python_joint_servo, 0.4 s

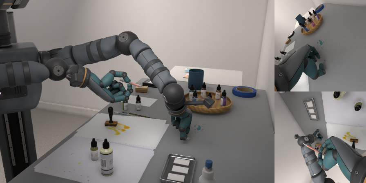R joints 98 -10 -89 81 -88 25 2, 355 353 229, -2 98 22, 7 22 -97, 0, tips 18 38 105, 19 53 108, 7 44 66, -9 40 59, -20 38 54. L joints -55 127 15 69 99 -82 137, 375 546 9, 3 5 -100, 71 -71 -1, 10, tips 18 -29 107, 18 -65 108, 7 -43 74, -10 -40 66, -21 -39 59. Torso joints 544. Camera 1082 43 470, -86 39 -33, 41 91 0
right.servo_j([1.714, -0.176, -1.550, 1.413, -1.531, 0.443, 0.027])
right.gripper.move(0.000)
right.move_thumb(0.018, 0.038, 0.105)
right.move_index(0.019, 0.053, 0.108)
right.move_middle(0.007, 0.044, 0.066)
right.move_ring(-0.009, 0.040, 0.059)
right.move_little(-0.020, 0.038, 0.054)
left.servo_j([-0.968, 2.222, 0.257, 1.199, 1.735, -1.440, 2.397])
left.gripper.move(0.010)
left.move_thumb(0.018, -0.029, 0.107)
left.move_index(0.018, -0.065, 0.108)
left.move_middle(0.007, -0.043, 0.074)
left.move_ring(-0.010, -0.040, 0.066)
left.move_little(-0.021, -0.039, 0.059)
torso.move(0.544)

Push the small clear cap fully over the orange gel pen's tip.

right.servo_j([1.713, -0.177, -1.551, 1.413, -1.532, 0.442, 0.028])
right.move_thumb(0.021, 0.059, 0.090)
right.move_index(0.024, 0.031, 0.090)
right.move_ring(-0.010, 0.040, 0.060)
left.servo_j([-1.018, 2.225, 0.269, 1.180, 1.737, -1.408, 2.396])
left.move_middle(0.007, -0.043, 0.073)
